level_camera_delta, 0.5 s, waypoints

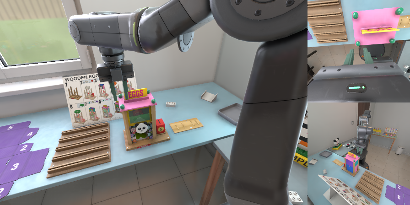R -130 254 444, 0 100 -1, 96 0 29, 29. Base. Camera 1303, -2 54 84, 100 3 0

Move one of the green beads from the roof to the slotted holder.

R496508508501500500500 B500500500
